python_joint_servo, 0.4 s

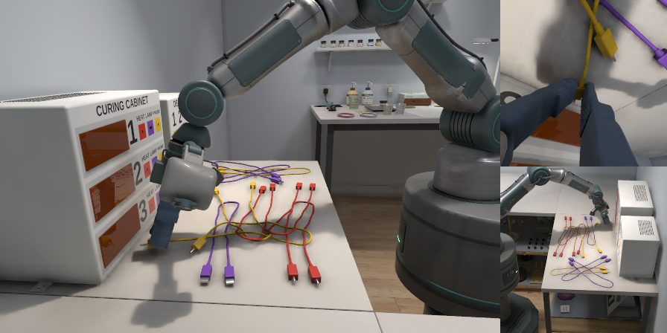R joints -45 46 78 9 34 -5, 542 545 30, 20 33 -92, -70 71 10, 12. Torso joints 38. Base. Camera 164 904 314, 45 -84 -30, -88 -47 -3
arm.servo_j([-0.786, 0.800, 1.362, 0.163, 0.601, -0.086])
arm.gripper.move(0.012)
torso.move(0.038)
base.move(0.000, 0.000, 0.000)

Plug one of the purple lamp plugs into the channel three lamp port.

arm.servo_j([-0.783, 0.815, 1.373, 0.198, 0.572, -0.135])
arm.gripper.move(0.000)
